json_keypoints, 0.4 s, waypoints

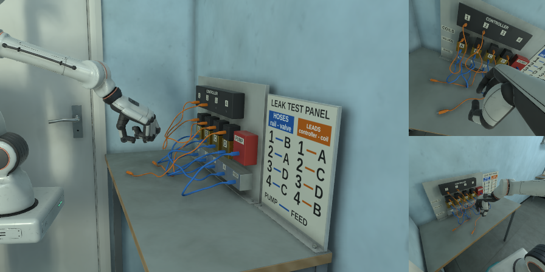R 470 105 143, -1 25 -97, 100 6 0, 9, tips 24 45 155, 25 89 156, 9 62 106, -14 57 94, -30 56 85. Base. Camera 544 -1131 436, 12 97 -21, 99 -12 2
{"arm": {"points": [470.8, 75.2, 259.1, 454.8, 104.0, 142.7, 484.2, 105.6, 142.8], "thumb": [24.5, 44.8, 154.8], "index": [25.1, 89.3, 156.3], "middle": [9.1, 61.7, 105.5], "ring": [-14.1, 56.8, 94.1], "little": [-30.3, 55.6, 85.2]}, "base": [0.0, 0.0, 0.000]}

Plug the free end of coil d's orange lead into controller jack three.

{"arm": {"points": [442.1, 134.1, 206.4, 415.4, 153.5, 90.1, 441.9, 166.7, 90.0], "thumb": [24.7, 44.3, 154.1], "index": [25.0, 89.5, 156.3], "middle": [9.0, 61.7, 105.6], "ring": [-13.9, 56.8, 94.4], "little": [-30.0, 55.6, 85.3]}, "base": [-0.1, 0.0, 0.000]}
